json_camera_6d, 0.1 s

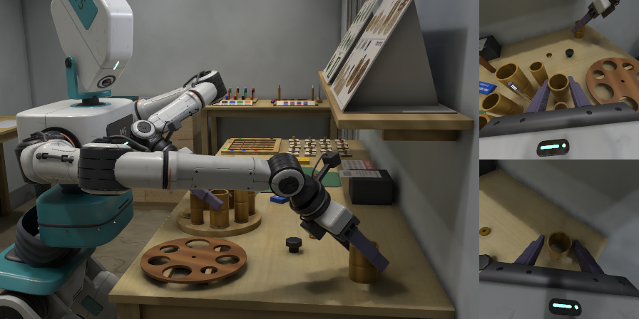R 246 185 990, 65 61 44, 41 20 -89, 76. L -44 99 1227, 77 61 -15, -35 22 -91, 46. Base. Camera 458, -2 -97 -23
{"right": {"position": [0.246, 0.185, 0.990], "rotation": [0.636, -0.763, 0.120, 0.412, 0.204, -0.888], "gripper": 0.076}, "left": {"position": [-0.044, 0.099, 1.227], "rotation": [0.526, -0.759, -0.384, -0.353, 0.217, -0.910], "gripper": 0.046}, "base": [0.000, 0.000, 0.000]}

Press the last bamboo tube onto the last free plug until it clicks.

{"right": {"position": [0.246, 0.185, 0.990], "rotation": [0.635, -0.764, 0.119, 0.410, 0.202, -0.889], "gripper": 0.043}, "left": {"position": [-0.043, 0.110, 1.230], "rotation": [0.526, -0.759, -0.384, -0.353, 0.217, -0.910], "gripper": 0.035}, "base": [0.000, 0.000, 0.000]}
